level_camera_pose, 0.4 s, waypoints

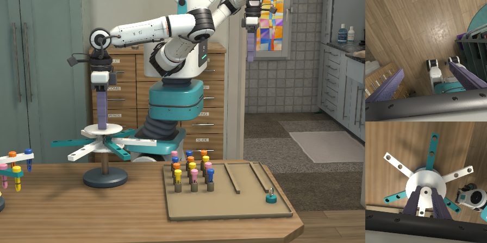R -244 436 1635, -1 100 -1, -4 1 100, 31. L 289 328 2317, 0 100 0, -20 0 -98, 128. Base. Camera 620, 0 25 97, 100 0 0
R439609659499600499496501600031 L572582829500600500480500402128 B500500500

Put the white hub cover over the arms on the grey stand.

R439612659499600499496501600000
